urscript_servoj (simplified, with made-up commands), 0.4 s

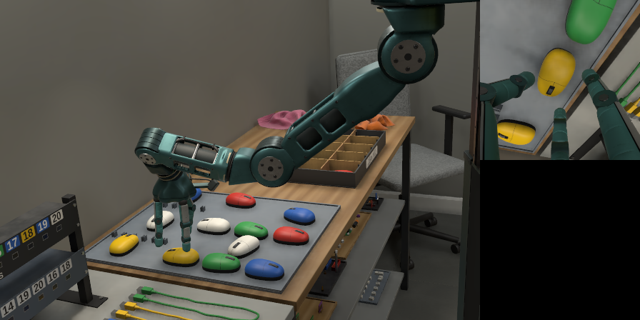R joints 7 45 61 -36 -111 -87, 583 -111 76, 3 8 -100, 38 92 9, 70, tips 0 -44 152, 37 21 164, -37 22 164. Torso joints 661. Base. Camera 291 1182 701, 9 -94 -32, -99 -7 -7
servoj([0.1249, 0.7785, 1.0604, -0.6329, -1.9445, -1.5113])
rq_move(134)
set_thumb([0.000, -0.044, 0.152])
set_index([0.037, 0.021, 0.164])
set_middle([-0.037, 0.022, 0.164])
set_torso([0.661])
set_base([0.000, 0.000, 0.0000])

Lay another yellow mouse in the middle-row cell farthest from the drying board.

servoj([0.1263, 0.7746, 1.0202, -0.6147, -1.9089, -1.4820])
set_thumb([0.000, -0.045, 0.152])
set_index([0.037, 0.020, 0.164])
set_middle([-0.037, 0.021, 0.164])
set_base([0.000, 0.000, -0.0002])
